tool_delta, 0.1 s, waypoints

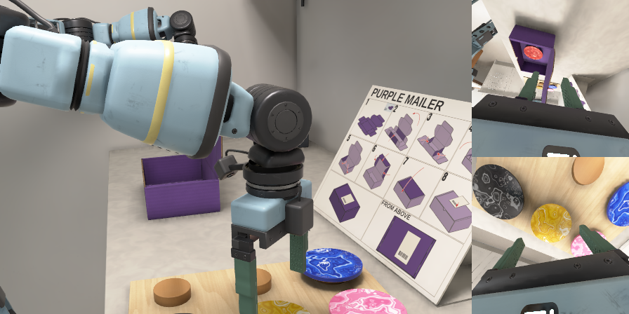R 37 305 525, 0 100 0, 57 0 82, 109. L -128 153 1323, 13 79 -60, 98 0 21, 45. Base. Camera 397, -1 26 96, 100 4 0

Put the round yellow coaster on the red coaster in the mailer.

R502502523500500500500 L500500500500500500500 B500499500
